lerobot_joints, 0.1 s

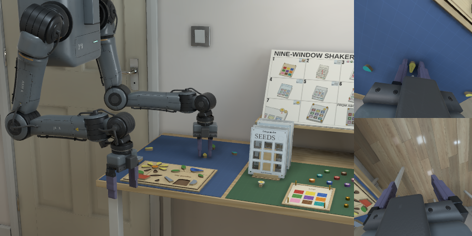R joints -22 -4 8 122 -3 -100 13, 300 -280 64, 0 0 -100, -34 -94 0, 94. L joints 6 -1 5 89 -21 -95 -62, 461 246 20, 0 0 -100, -98 -20 0, 30. Torso joints 547. Base. Camera 835 -1777 720, -23 94 -26, 97 23 0
{"right_j1.pos": -21.8, "right_j2.pos": -3.9, "right_j3.pos": 8.1, "right_j4.pos": 122.1, "right_j5.pos": -2.5, "right_j6.pos": -100.0, "right_j7.pos": 13.2, "right_grip.pos": 100, "left_j1.pos": 5.5, "left_j2.pos": -1.2, "left_j3.pos": 5.4, "left_j4.pos": 88.8, "left_j5.pos": -21.2, "left_j6.pos": -94.6, "left_j7.pos": -62.3, "left_grip.pos": 32, "t1.pos": 546.6, "forward.pos": 0.0, "left.pos": 0.0, "turn_left.pos": 0.0}

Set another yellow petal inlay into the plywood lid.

{"right_j1.pos": -21.8, "right_j2.pos": -3.9, "right_j3.pos": 8.1, "right_j4.pos": 122.1, "right_j5.pos": -2.5, "right_j6.pos": -100.0, "right_j7.pos": 13.2, "right_grip.pos": 100, "left_j1.pos": 5.7, "left_j2.pos": -1.0, "left_j3.pos": 5.1, "left_j4.pos": 88.1, "left_j5.pos": -21.1, "left_j6.pos": -94.1, "left_j7.pos": -62.1, "left_grip.pos": 0, "t1.pos": 546.6, "forward.pos": 0.0, "left.pos": 0.0, "turn_left.pos": 0.0}
